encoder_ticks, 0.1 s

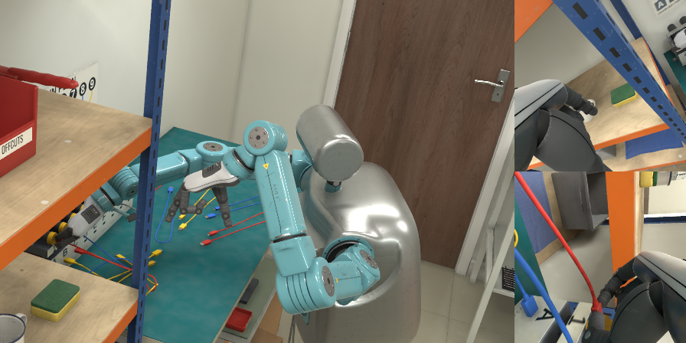R joints 105 8 -89 50 73 -36 -34, 792 -23 912, 65 -18 -74, 33 94 6, 2, tips 18 35 106, 19 57 108, 7 45 63. L joints 139 52 -62 95 90 -115 43, 475 299 1210, 0 0 -100, -100 0 0, 72, tips 15 12 123, 16 -105 124, 6 -44 74. Torso joints 168. Base. Camera 565 1471 1938, -14 -88 -46, -99 9 14
3238,2143,1033,2622,2875,1642,1663,2,18,35,106,19,57,108,7,45,63,3628,2644,1337,3133,3074,742,2532,72,15,12,123,16,-105,124,6,-44,74,168,0,0,2048

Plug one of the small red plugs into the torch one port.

3237,2144,1035,2617,2880,1643,1654,0,20,54,95,22,39,95,7,45,62,3627,2644,1337,3133,3073,742,2532,72,15,12,123,16,-106,124,6,-44,74,168,0,0,2048
